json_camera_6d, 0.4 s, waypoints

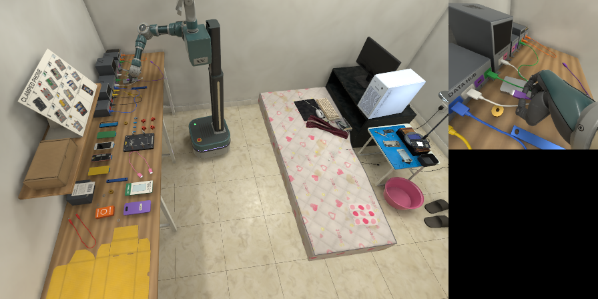R -785 -575 2022, -40 55 73, -18 -83 53, 4, tips 19 33 106, 19 59 108, 7 45 62, -10 43 55, -22 42 51. Base. Camera 1305, -1 -60 -80
{"arm": {"position": [-0.785, -0.575, 2.022], "rotation": [-0.899, -0.083, -0.429, -0.177, -0.828, 0.532], "gripper": 0.004, "thumb": [0.019, 0.033, 0.106], "index": [0.019, 0.059, 0.108], "middle": [0.007, 0.045, 0.062], "ring": [-0.010, 0.043, 0.055], "little": [-0.022, 0.042, 0.051]}, "base": [0.000, 0.000, 0.000]}

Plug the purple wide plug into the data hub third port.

{"arm": {"position": [-0.839, -0.557, 2.032], "rotation": [-0.903, -0.112, -0.415, -0.142, -0.833, 0.534], "gripper": 0.000, "thumb": [0.020, 0.050, 0.097], "index": [0.022, 0.040, 0.097], "middle": [0.007, 0.044, 0.062], "ring": [-0.010, 0.044, 0.055], "little": [-0.021, 0.042, 0.051]}, "base": [0.000, 0.000, 0.000]}
